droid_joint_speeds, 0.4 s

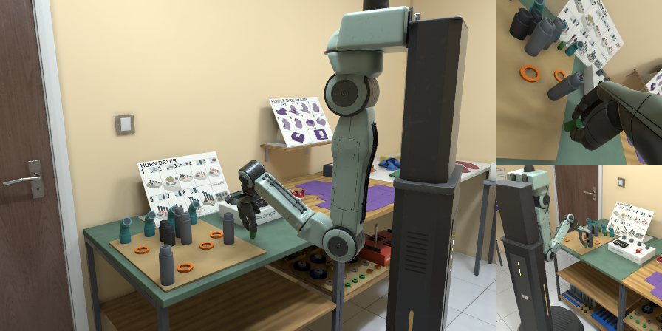R joints 0 -4 129 -32 -99 20, 462 -105 88, -16 -20 -97, 79 -61 0, 13, tips 19 39 148, 31 72 150, 8 70 149, -13 49 71. Torso joints 609. Base. Camera -232 968 584, 54 -82 -21, -84 -55 -2

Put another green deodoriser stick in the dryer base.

[0.55, 0.35, -0.18, 0.30, 0.08, -0.45, 1.00, 0.002, 0.013, -0.003, -0.002, -0.007, -0.002, 0.001, -0.008, 0.000, 0.000, 0.007, -0.006, 0.000, 0.000, 0.000, 0.000]
